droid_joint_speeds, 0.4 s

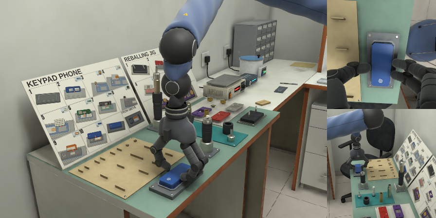R joints 110 24 -119 126 -64 3 19, 581 -59 24, 1 -1 -100, -98 20 -1, 46, tips 0 -36 159, 15 33 160, -15 33 160. Torso joints 566. Camera 268 654 508, 41 -84 -35, -90 -43 -3

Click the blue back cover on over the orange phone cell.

[0.07, 0.02, 0.04, 0.03, -0.03, 0.08, 0.02, 0.69, 0.000, 0.000, 0.000, 0.000, 0.000, 0.000, 0.000, 0.000, 0.000, 0.003]
